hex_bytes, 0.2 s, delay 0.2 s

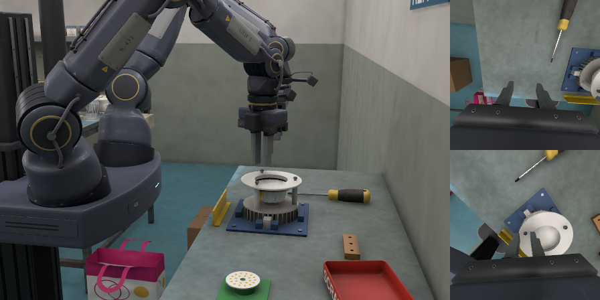R 85 293 1084, 0 100 0, 70 0 -71, 22. L 142 273 1282, 0 100 0, -20 0 -98, 47. Base. Camera 415, 0 24 97, 100 0 0

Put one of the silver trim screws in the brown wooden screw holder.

8047FE825800800800CD5800800800800800800922800800800
